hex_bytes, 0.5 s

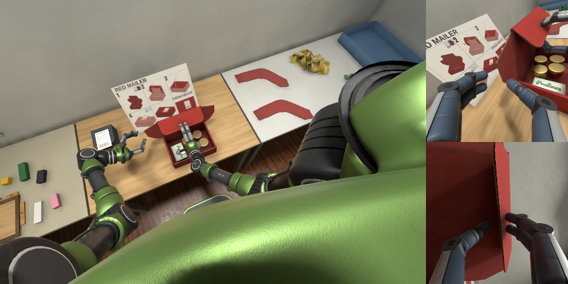R -151 825 433, -38 -31 87, 13 -95 -28, 23, tips 0 -18 145, 12 22 148, -12 22 147. L -366 823 366, 41 37 83, 78 33 -54, 32, tips 0 25 146, 12 -24 147, -12 -24 147. Base. Camera 1024, 0 92 39, 100 0 0

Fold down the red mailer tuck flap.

8038AF70A800800800D488008008008007C67E98007D87F3800800800800800800BE3800800800800800800800800800800800800
